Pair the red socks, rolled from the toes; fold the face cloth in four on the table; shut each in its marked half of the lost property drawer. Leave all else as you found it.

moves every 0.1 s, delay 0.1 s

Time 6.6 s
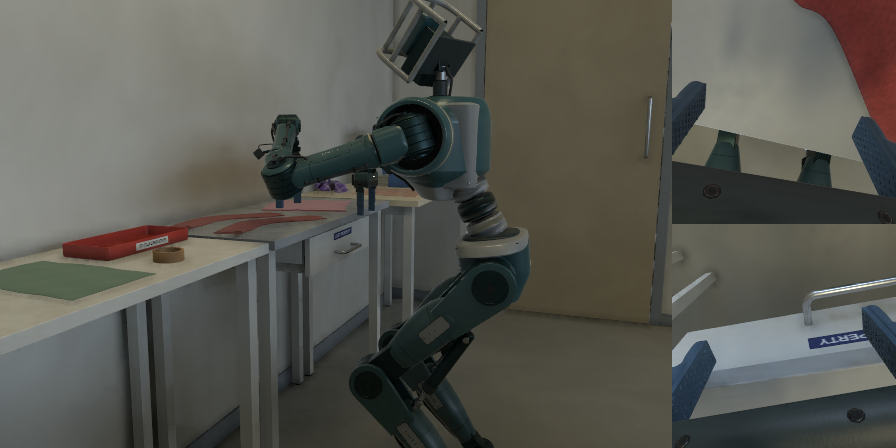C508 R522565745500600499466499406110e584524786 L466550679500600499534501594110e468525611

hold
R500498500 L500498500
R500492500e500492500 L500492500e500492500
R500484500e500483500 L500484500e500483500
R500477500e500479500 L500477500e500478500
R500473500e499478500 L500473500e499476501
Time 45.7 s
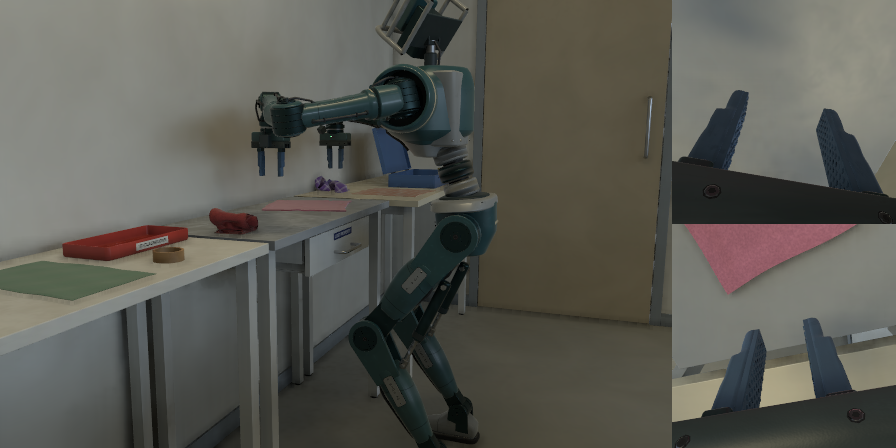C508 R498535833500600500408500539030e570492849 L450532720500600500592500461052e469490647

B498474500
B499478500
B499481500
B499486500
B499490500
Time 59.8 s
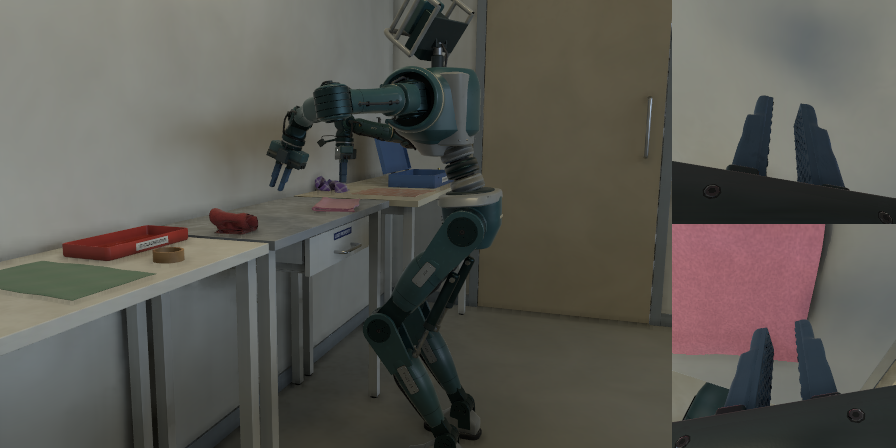C508 R503547818497600492486508599018e572504859 L452540703464592514586539468018e497482626

R494516501498516497500 L475492477500502503500
R497513501499510498500 L484494485500501502500
R499507500500505499500 L492497493500501501500
hold
hold
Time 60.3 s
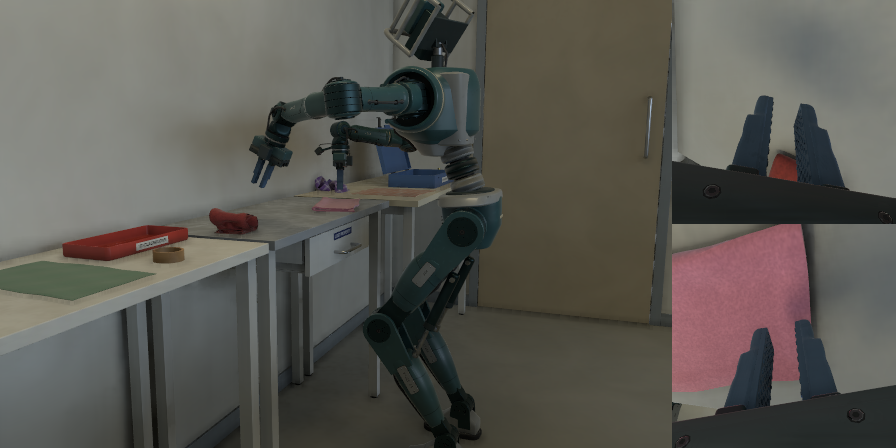C508 R501554819499599490508510599018e570507857 L442537694461591517584542465018e503480621

hold
hold
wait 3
R501507502500500500522
R503516503500501500500
R504522503500502500500
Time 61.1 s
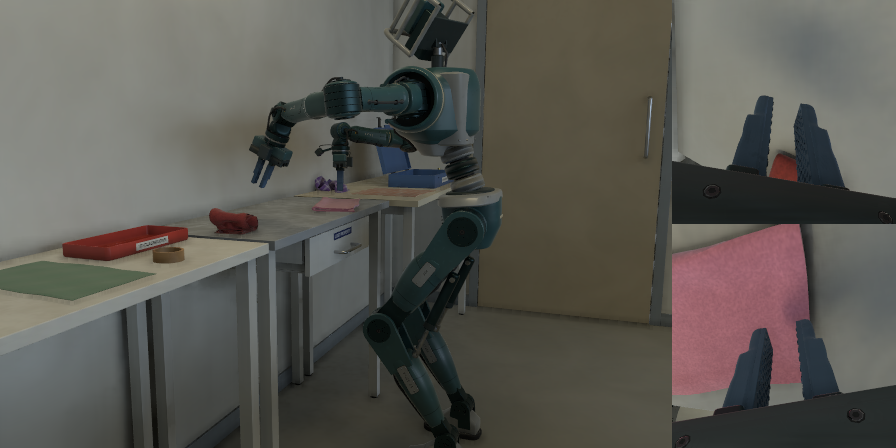C508 R502556819499599490508510599024e570508857 L442537694461591517584542465018e503480621

R504523503
R502518502500501500500
R501512501
hold
hold
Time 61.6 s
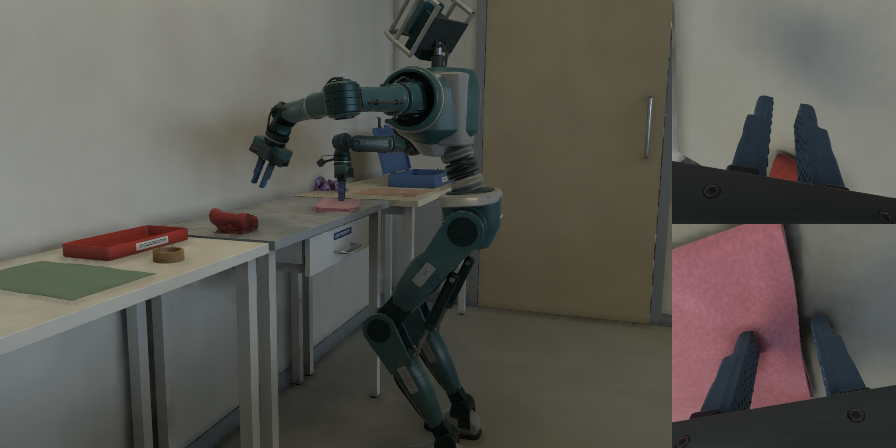C508 R503565820499599490510510599040e573511856 L442537694461591517584542465018e503480621

R500502496500500500467 L500501501
R499502493
R499502491 L500500500
R499503491
R500503495
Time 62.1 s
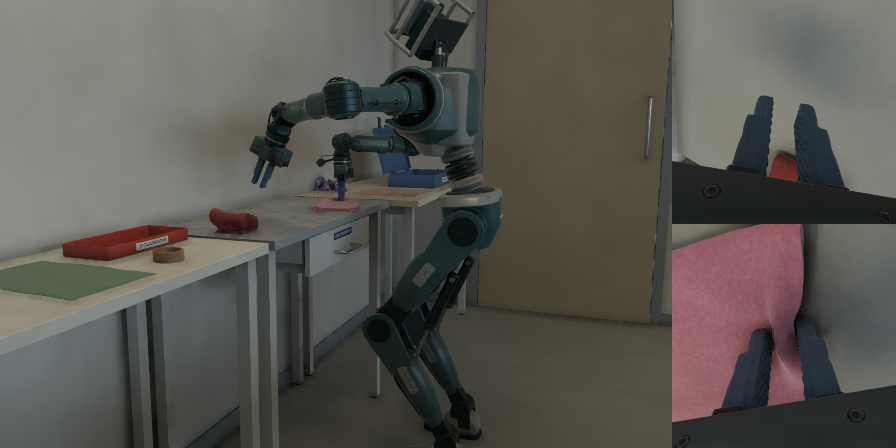C508 R503564817498599489510511599017e572511856 L443537694461591517584542465018e503480622

hold
hold
hold
R501503500500500499496
R501502499
R500497497502500499504
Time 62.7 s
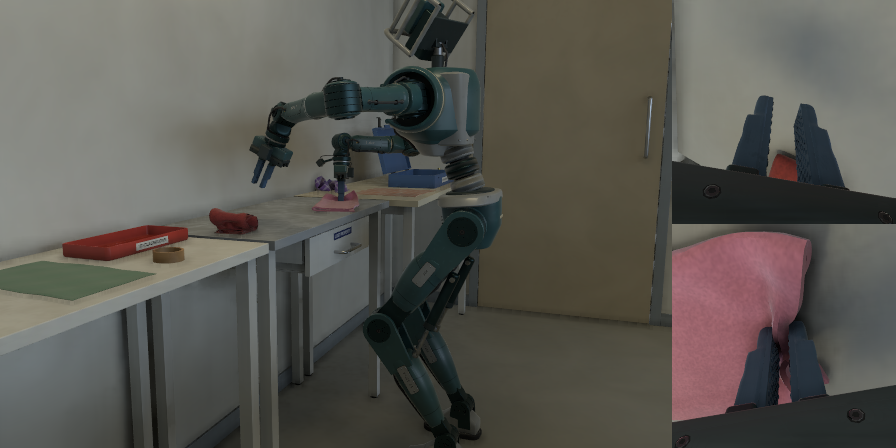C508 R503564816499599489510511599009e572512855 L443537694461591517584542465018e503480622

R500489494504500499500
R499477489507500499500
R498468484509500499500
R498467477510500499500e469485493
R497470471510500499500e462475492
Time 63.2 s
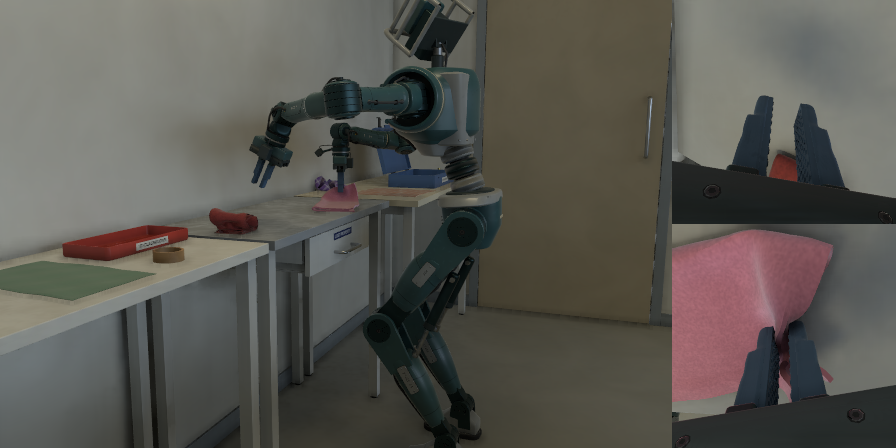C508 R502553810500600500511500599010e565510854 L442537694461591517584542465018e503480622

R497475466510500498500e458470488
R496481462510500498500e455467481
R496488458510500499500e454466474
R496494456509500499500e455466467
R495500456509500498500e457468460
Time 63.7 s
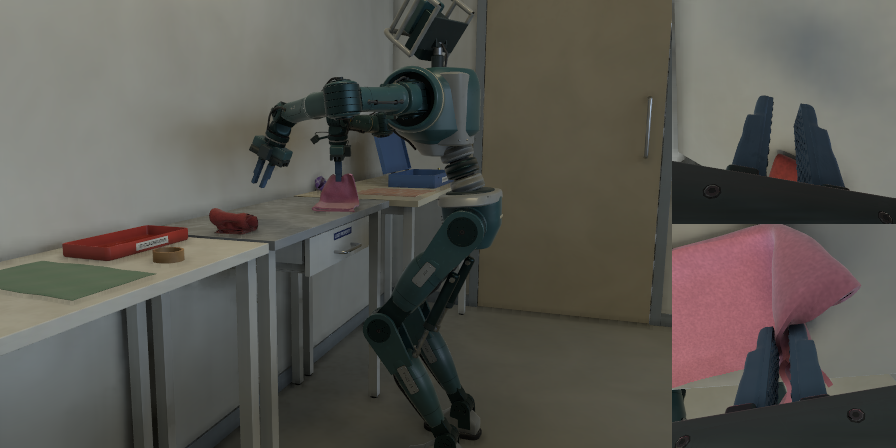C508 R500542790502598520510480597010e542493845 L442537694461591516584542465018e503480622

R495505458509500498500e462469456
R496511461509500499500e467479450
R496516464509500499500e473487449
R497520470509500499500e480497454
R497522477508500499500e486506460
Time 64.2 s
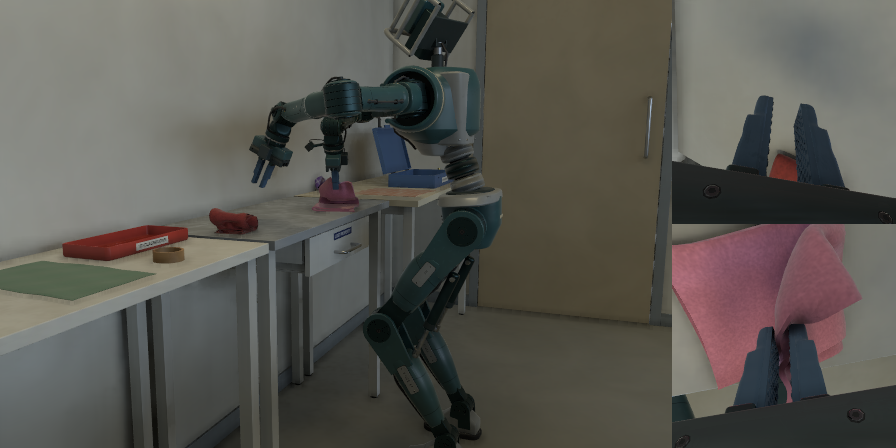C508 R498548768504592538510462592010e522480820 L442537694461591516584542465018e503480622

R498522484507499500500e491511468
R499520489507499500500e495513475
R499515493505500500500
R500511495503500500500
hold
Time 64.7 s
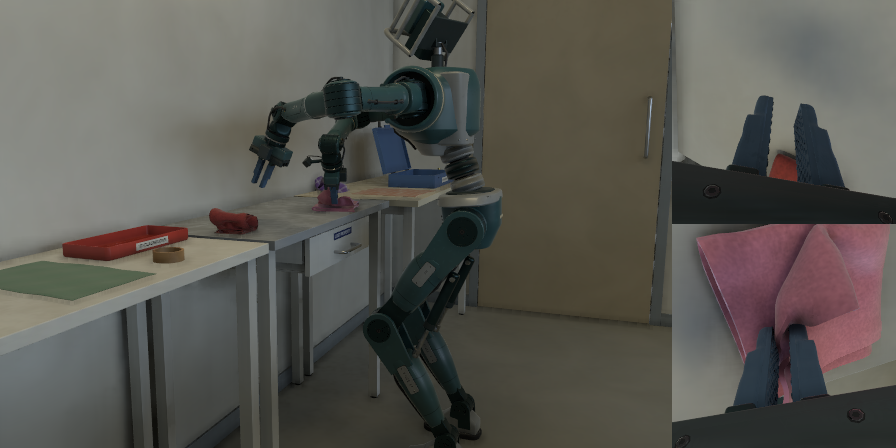C508 R497558761505587549509451587010e518485803 L442537694461591517584542465018e503480622

R500501499
hold
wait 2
R500500500503500499500
R500500500507500499500
R500500500512500498500
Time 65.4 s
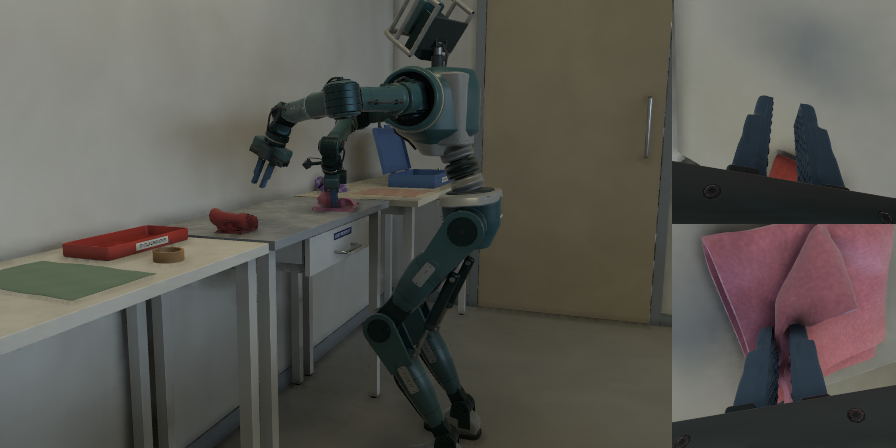C508 R497559761505586551509449586010e517486801 L442537694461591517584542465018e503480622

R500499499516500498500
R500499499518500498500
R500498499517499498500e502514470
R500499499511499499500
R500499500505500500500e502509494
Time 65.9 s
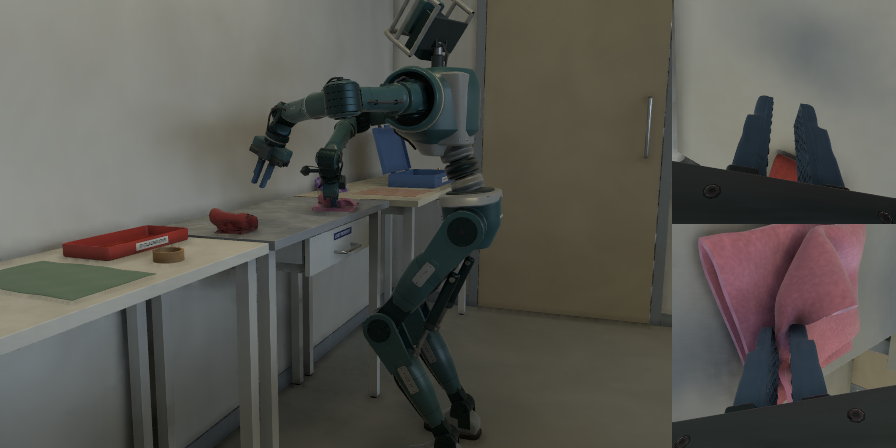C508 R497558760508568573506427568010e517490785 L442537694461591517584542465018e503480622

hold
hold
hold
hold
hold
R500498502500500500518
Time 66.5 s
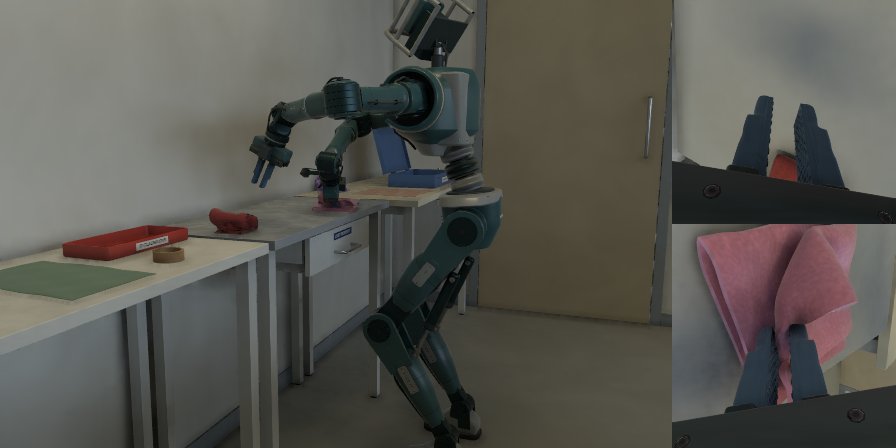C508 R497558760508565576507424565010e517492784 L442537694461591517584542465018e503480622

R500495503499500500500
R500493499495500501500
R499492494489500502500e497483514
R499487488480500502500e497474524
R498481485473500502500
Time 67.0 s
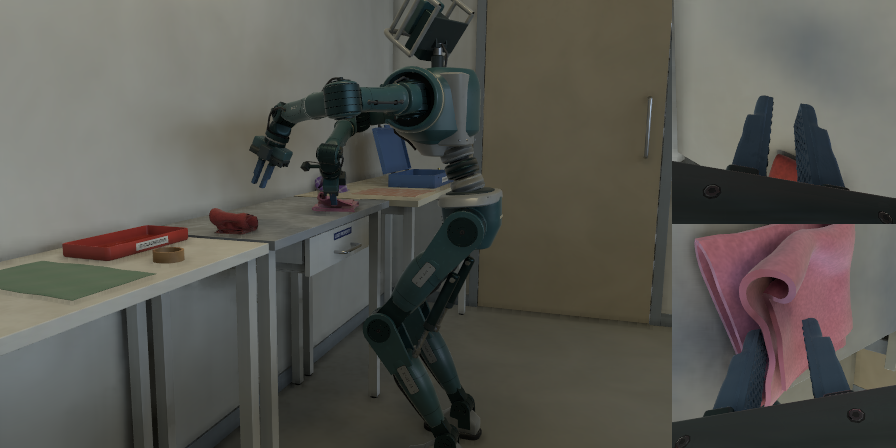C508 R497555759506574567508433573028e517488788 L442537694461591517584542465018e503480622

R497475489471501503500
R497473498472502504500
R495476517478503504500
R492481536484505503500
R490484550488506502500
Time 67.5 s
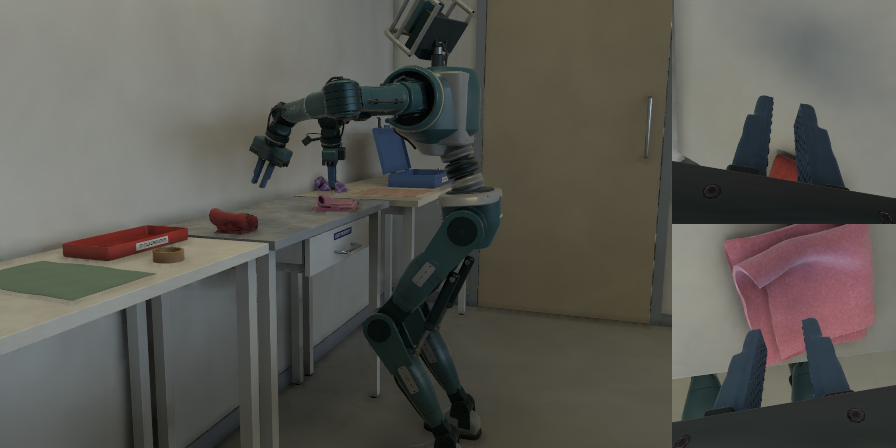C508 R495542761502597525513475596028e520479814 L442537694461591517584542465018e503480622

R490487557491507502500
R490491559493507502500
R490494560493507501500
R490497561493508501500
R489499560493508501500
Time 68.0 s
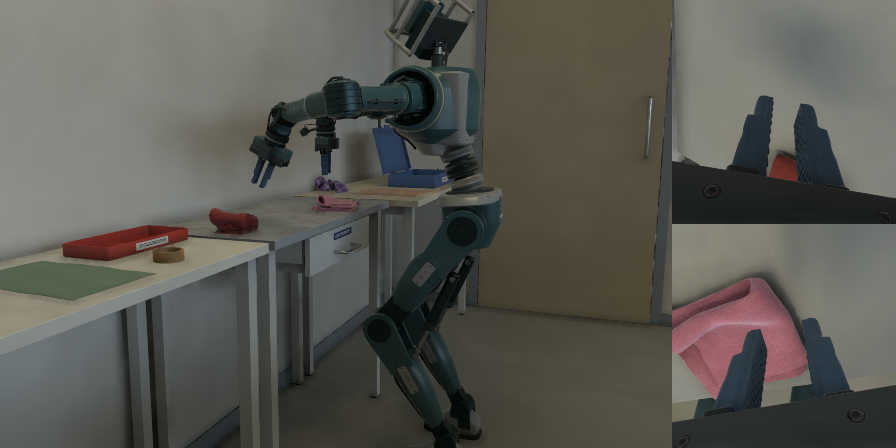C508 R489536793501600508527492596028e537477842 L442537694461591517584542465018e503480622

R489499558493507501500
R491498553493506501500
R493497540495505501500
R496497526497504501500
R498497512
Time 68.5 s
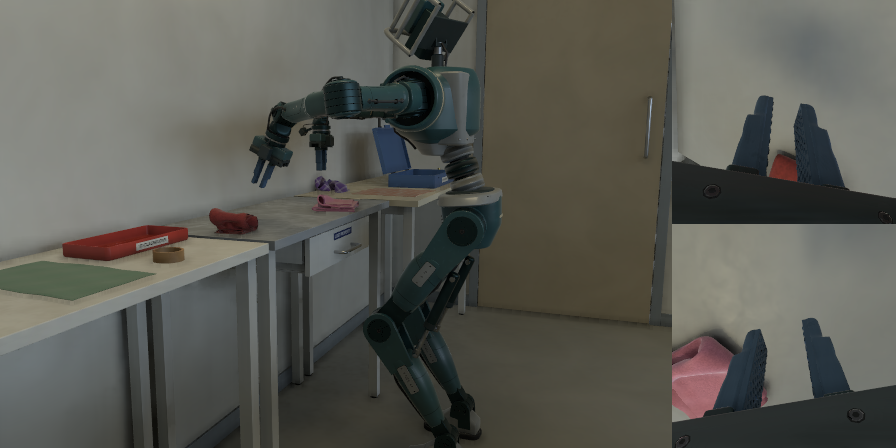C508 R484535820500600496538504592028e552479855 L442537694461591517584542465018e503480622

R499499503
hold
hold
R500500500
hold
R499501495500499500500
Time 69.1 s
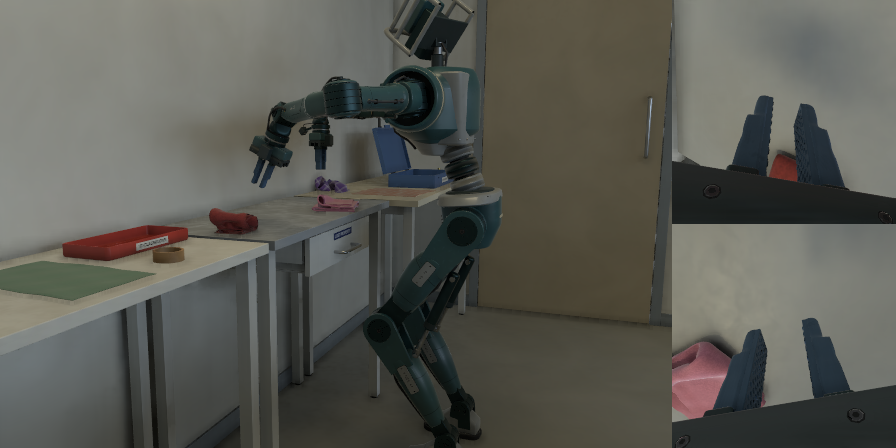C508 R484535822499600496539504592028e553479856 L442537694461591517584542465018e503480622

R499502487500497500500
R498504474500495500500
R497506459500493500500
R496508449500490500500
R495509444500489500500
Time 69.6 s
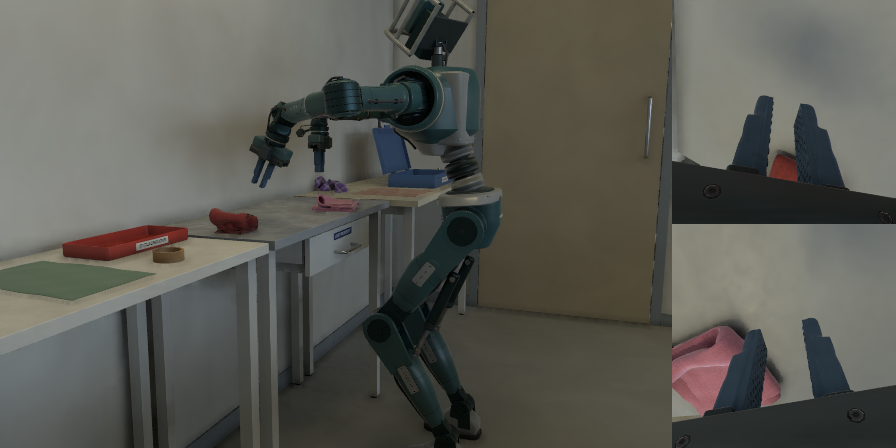C508 R482537807500600496530504595028e548480852 L442537694461591516584542465018e503480622

R495508444500490501500
R495508446500490501500
R496507455500491500500
R497505469500494500500
R499503483500497501500
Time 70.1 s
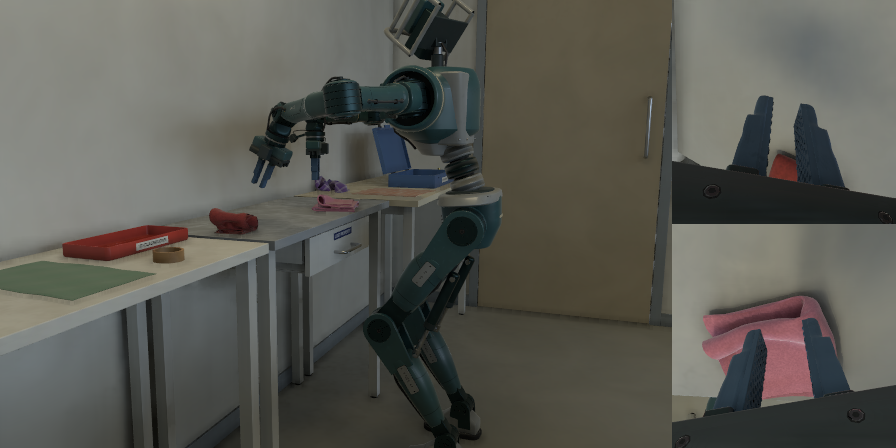C508 R480541780500600496512504599028e533482838 L442537694461591516584542465018e503480622

R500501493
R500500498499499500500
hold
hold
R507503494
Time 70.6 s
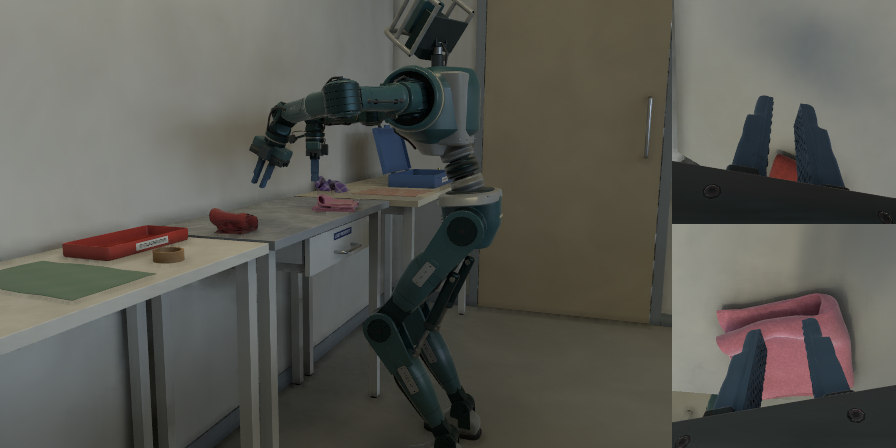C508 R480542777500600496509505599028e531483835 L442537694461591517584542465018e503480622

R515507485
R523511477
R527514473
R523520478
R514524487
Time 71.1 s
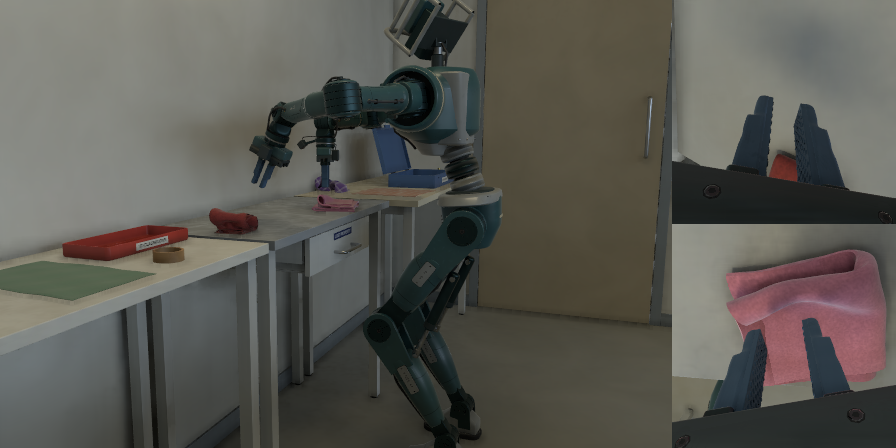C508 R490547766499600495509505599028e531486834 L442537694461591517584542465018e503480622

R503520494
R495514499
R489508501
R486504501
R487503501
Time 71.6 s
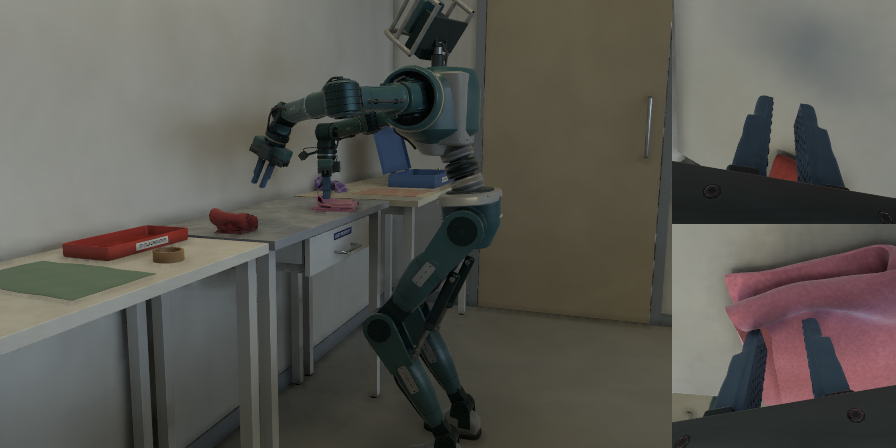C508 R490555764500600495509505599028e530491831 L442537694461591517584542465018e503480622

R488504501
R490506501
R492507500
R494507500
R495507500
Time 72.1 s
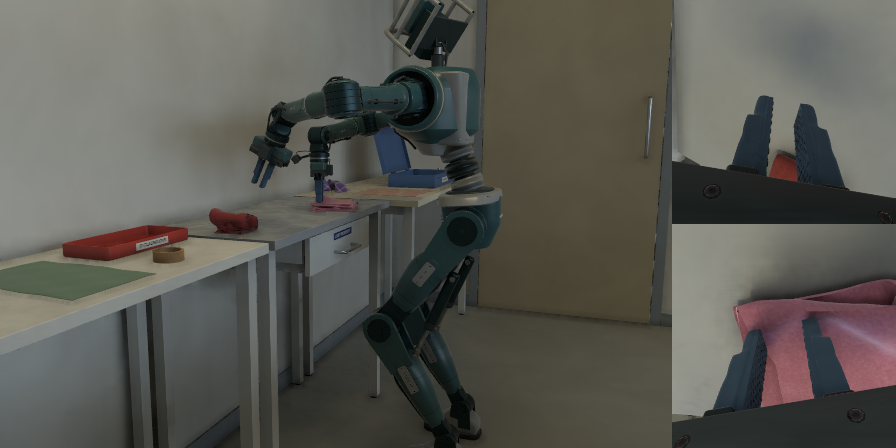C508 R484559764500600495509505599028e528492828 L442537694461591517584542465018e503480622

R497507500
R498505501500501500500
R499498501
R500491501
R500484502
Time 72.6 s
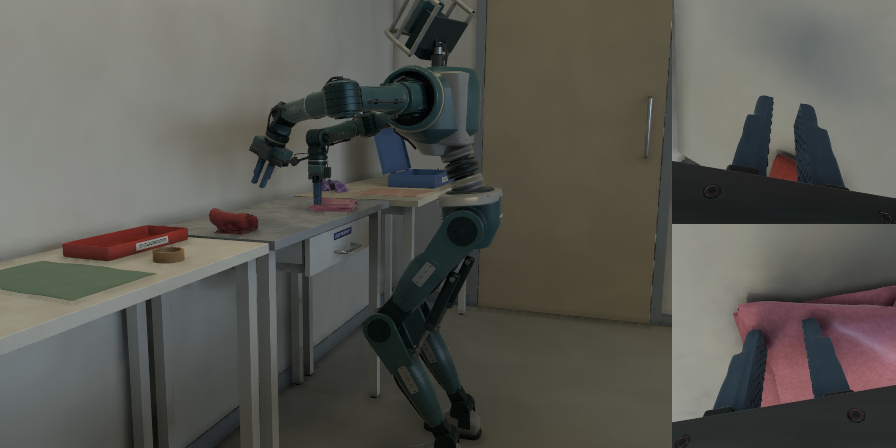C508 R483560765500600495510505599028e528493827 L442537694461591517584542465018e503480622

R501479506500501500500
R502478520500503500500
R502480535500506500500
R502481545500508499500
R503482550500508499500
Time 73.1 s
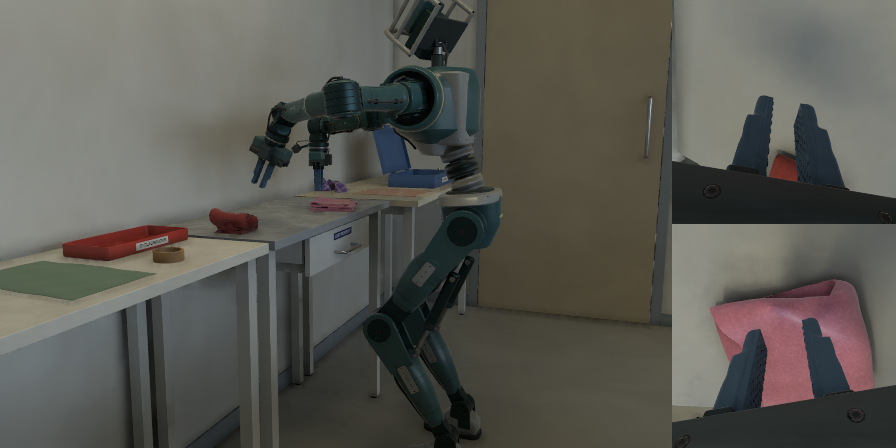C508 R483549776499600495517505598028e532488835 L442537694461591517584542465018e503480622

R503483552500508500500
R503483553500509500500
R503483552500509499500
R502484550500508499500
R502487541500507499500
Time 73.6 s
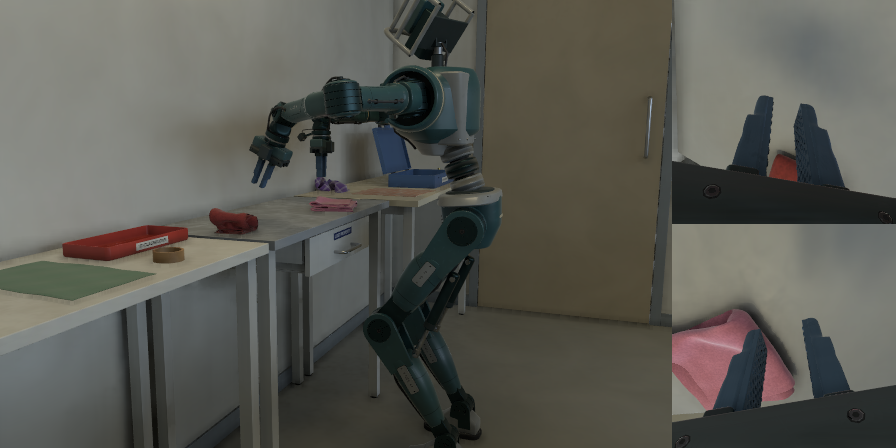C508 R485539805499600495533505594028e546482850 L442537694461591517584542465018e503480622

R502490529501505500500
R501495515501503500500
R500499504
hold
R500500500
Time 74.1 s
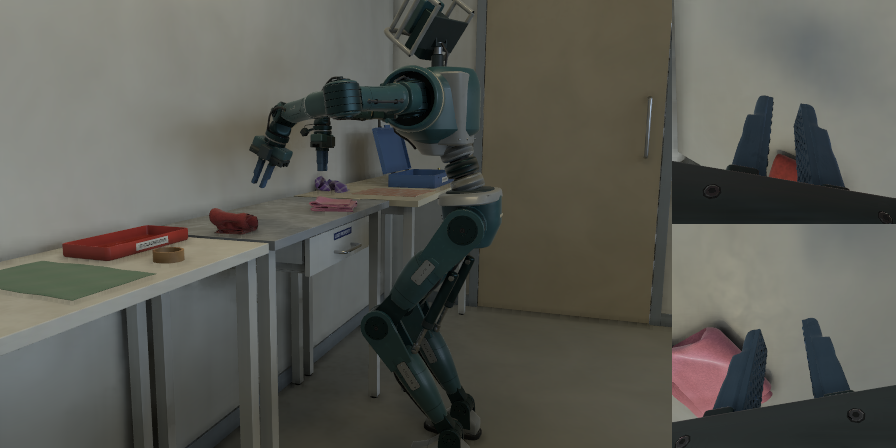C508 R485536816499600496539504592028e552480855 L442537694461591517584542465018e503480622

R500500500
B495503500
B486508500
B475513500
B465517499
B457521499
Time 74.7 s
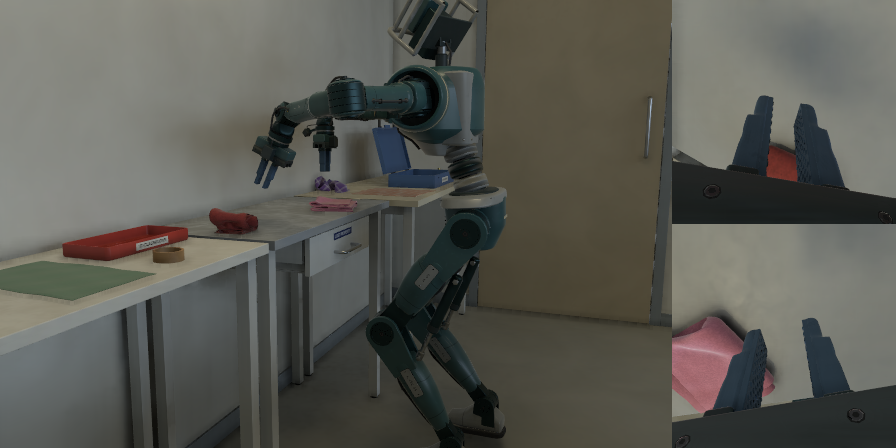C508 R489536811500600496539504592028e556480850 L446537689461591516584542465018e507480617

B451525499
B447527499
B444529499
B442529499
B443529499
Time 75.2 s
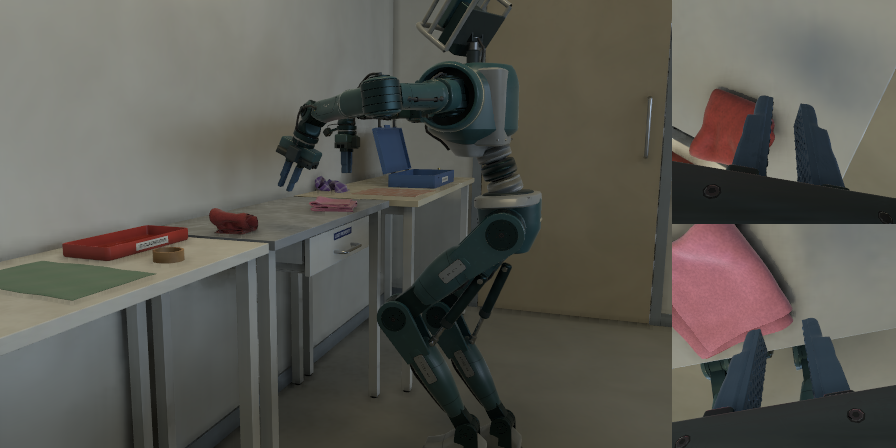C508 R509536788499600496539504592028e576480827 L466537667461591517583542465018e526480594

B446528499
B450526499
B456522499
B463518499
B472514499
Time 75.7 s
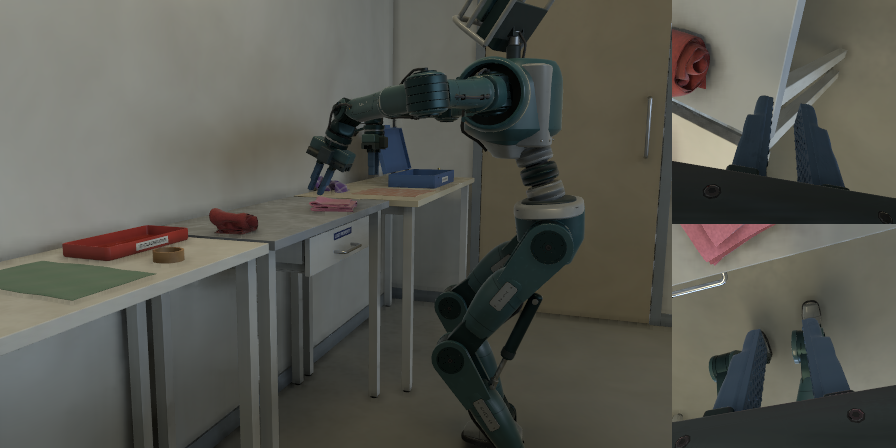C508 R531536763499600496540504592028e598480802 L487537642461591517583542464018e547480569

B482509500
B492504500
hold
hold
hold
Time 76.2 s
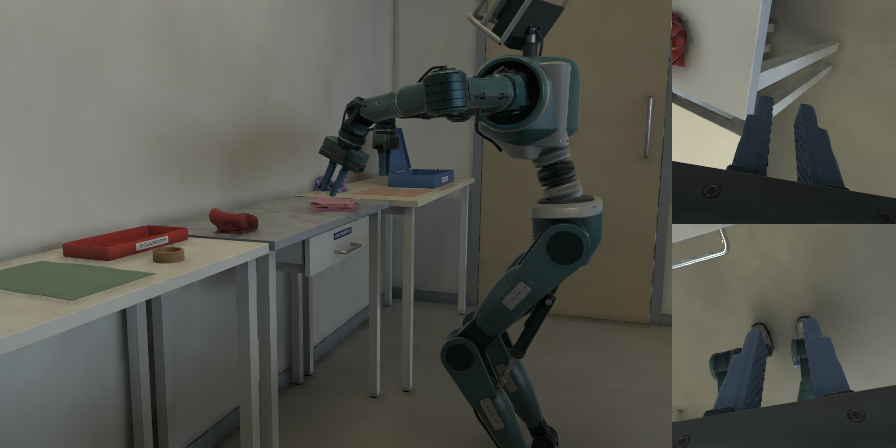C508 R537536756499600496540504592028e604480795 L493537635461591517583542464018e553480562

hold
hold
hold
L502503507500500501513
L505508516501500501500
L509514528501500502500
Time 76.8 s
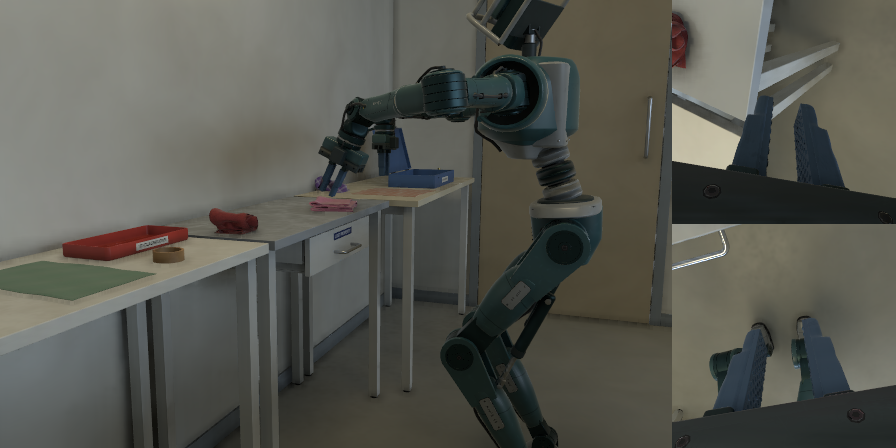C508 R537536756499600496540504592028e604480795 L493537635461590517583543464018e552480562

L512518538502500504500
L514521544502500504500
L515522547502500504500
L515522547502500504500
L515523547502500505500e477520537
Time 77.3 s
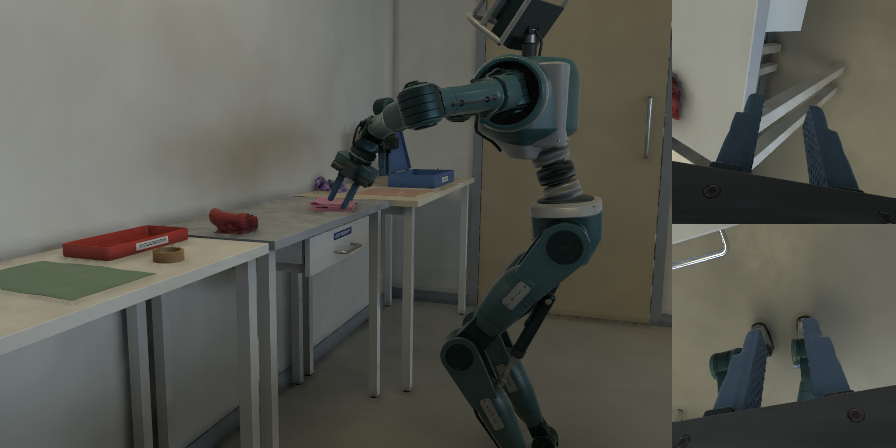C508 R537536756499600496540504592028e604480795 L500548657455587519580549466031e541487574

L515523547502500505500e479521542
L515522547502500504500e483523544
L515522547502500504500e488526545
L515522547502500505500e491524547
L515522547502500505500
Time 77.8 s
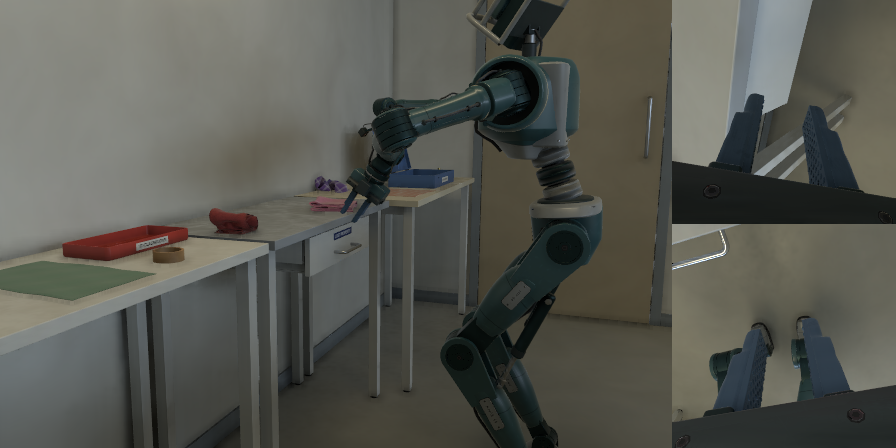C508 R537536756499600496540504592028e604480795 L508560683448582522576557468031e531500598

L515522547503500504500
L515522546502500504500
L513522545502500504500
L508524540502500504500
L501527532501500503500
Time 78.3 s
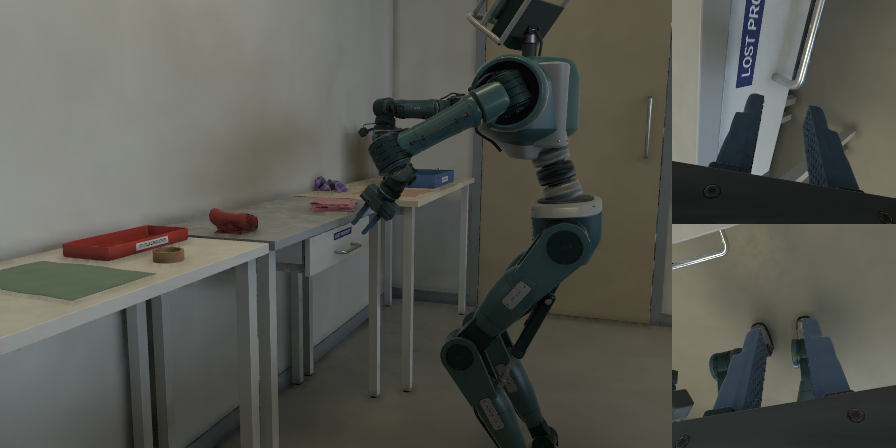C508 R537536756499600496540504592028e604480795 L515573709441577525571564470031e531513624

L492530522
L485530514e508508517
L483527509501500500500e506505512
L485521506
L489515503
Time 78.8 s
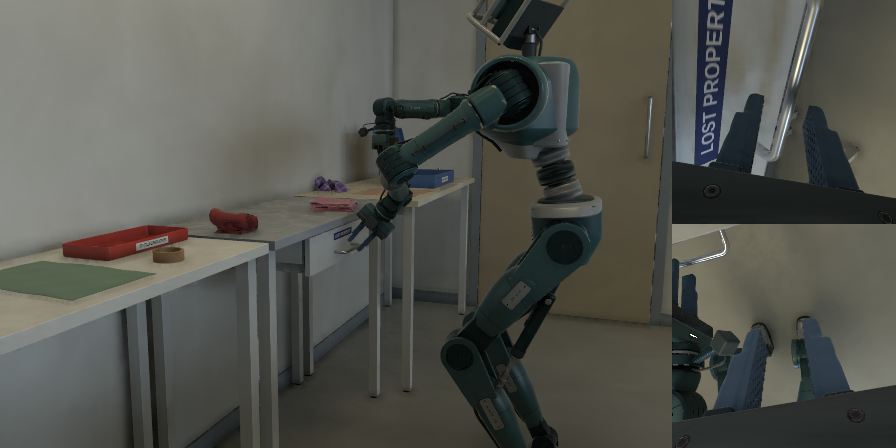C508 R537536756499600496540504592028e604480795 L511588721438574526569567471031e537520637

L493509502
L496503501
hold
L499500499
hold
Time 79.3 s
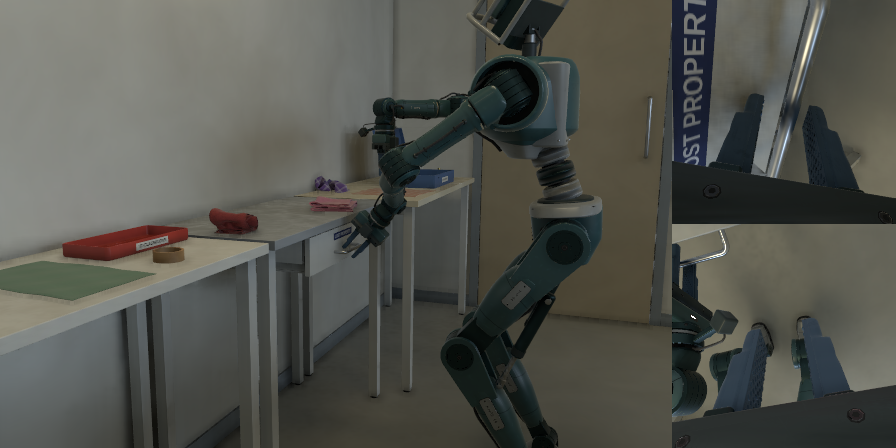C508 R537536756499600496540504592028e604480795 L507592722438574526569567471031e538521639

L500500500500500500469
L500500499
L501501498
hold
L500501499
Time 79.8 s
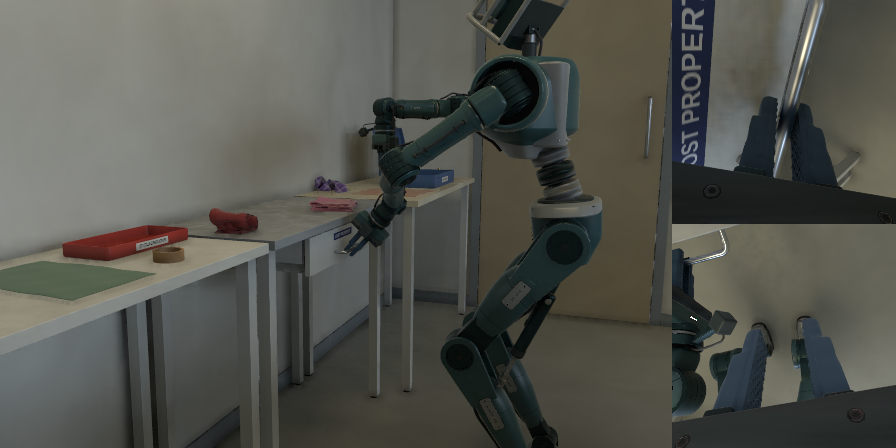C508 R537536756499600496540504592028e604480795 L508593721438574526569567472010e538521639

L500501498
hold
L504501496
L510501494
L518501490
L524501488
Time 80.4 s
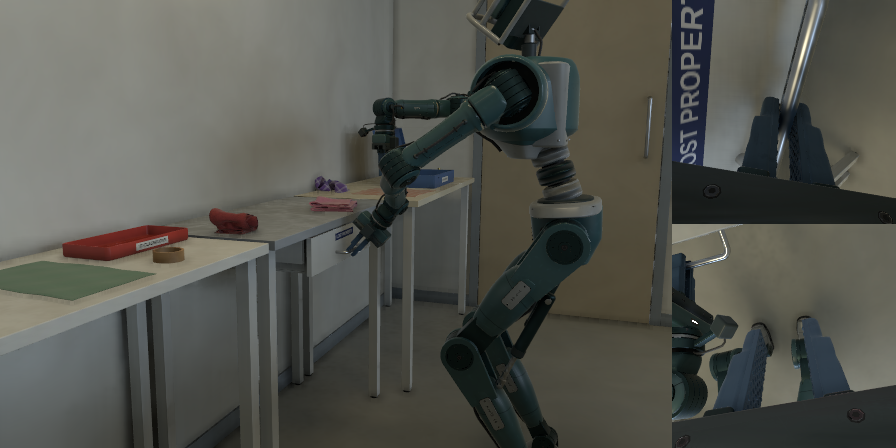C508 R537536756499600496540504592028e604480795 L510593721438574526569567472010e539522638

L531501485
L536501482e502506488
L539501481e503506489
L539501481e505508490
L539501480e507509491
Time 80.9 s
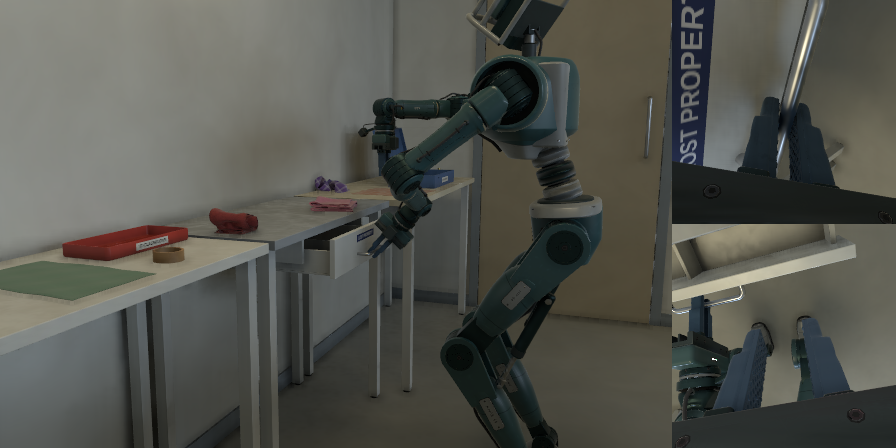C508 R537536756500600496540504592028e604480795 L527593713438574526569567472010e540525632

L539501480e508510492
L539501480e509511493
L538501480e509511494
L533501482
L526501485
